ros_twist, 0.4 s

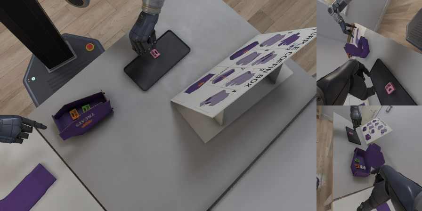R 414 -142 103, 5 8 -100, 51 85 9, 71, tips 15 -12 123, 15 105 124, 6 43 74, -10 40 66, -22 39 59. L 384 321 80, 46 5 -89, -12 99 0, 18, tips 15 -24 124, 15 -70 125, 7 -43 74, -10 -41 66, -22 -39 59. Base. Camera 758 126 916, -22 14 -97, 54 84 0

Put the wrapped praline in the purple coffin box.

right_twist: {linear: {x: 0.000, y: 0.001, z: 0.000}, angular: {x: 0.00, y: 0.00, z: 0.00}}
right_gripper: {position: 0.071}
right_thumb: {thumb_x: 0.000, thumb_y: 0.000, thumb_z: 0.000}
right_index: {index_x: 0.000, index_y: 0.000, index_z: 0.000}
right_middle: {middle_x: 0.000, middle_y: 0.000, middle_z: 0.000}
right_ring: {ring_x: 0.000, ring_y: 0.000, ring_z: 0.000}
right_little: {little_x: 0.000, little_y: 0.000, little_z: 0.000}
left_twist: {linear: {x: -0.014, y: 0.059, z: -0.069}, angular: {x: 0.02, y: -0.10, z: 0.08}}
left_gripper: {position: 0.018}
left_thumb: {thumb_x: 0.000, thumb_y: 0.000, thumb_z: 0.000}
left_index: {index_x: 0.000, index_y: 0.000, index_z: 0.000}
left_middle: {middle_x: 0.000, middle_y: 0.000, middle_z: 0.000}
left_ring: {ring_x: 0.000, ring_y: 0.000, ring_z: 0.000}
left_little: {little_x: 0.000, little_y: 0.000, little_z: 0.000}
cmd_vel: {linear: {x: 0.000, y: 0.000}, angular: {z: 0.000}}
